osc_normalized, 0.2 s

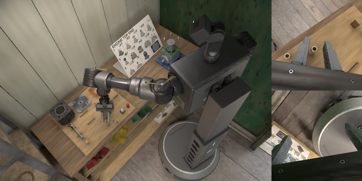R 107 -322 537, 0 0 -100, -97 26 0, 110. L 301 548 948, -59 38 -71, 55 84 0, 28. Base. Camera -396 590 2332, 48 -20 -85, -52 -85 -9

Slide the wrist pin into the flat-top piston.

[0.000, 0.000, 0.000, 0.000, 0.000, 0.000, -1.00, 0.011, -0.004, -0.103, 0.000, 0.000, 0.000, 0.49, 0.000, 0.000, 0.000]
